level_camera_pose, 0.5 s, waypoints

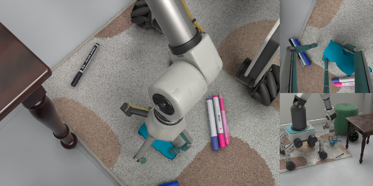R 20 892 202, -10 99 -11, 67 15 72, 69, tips 0 -44 200, 34 19 199, -34 19 199. Base. Camera 916, -2 93 36, 100 2 0
R505723300490599489567515572069t500500500i500500500m500500500 B500500500

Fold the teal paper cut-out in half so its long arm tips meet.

R506724301490599489567515572087t500499500i509509503m489507502
